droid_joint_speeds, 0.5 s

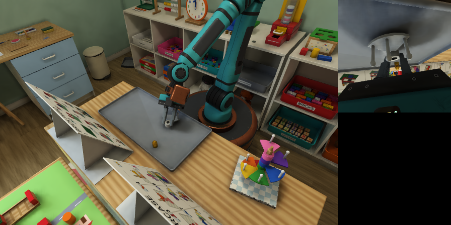R joints 51 -20 141 38 28 -57, 401 -320 36, 58 -25 -78, 40 92 -1, 26. Camera 1014 -282 688, -72 -3 -69, 1 100 -6

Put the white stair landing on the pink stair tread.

[-0.44, -0.04, -0.25, -0.13, 0.31, 0.09, 1.00]
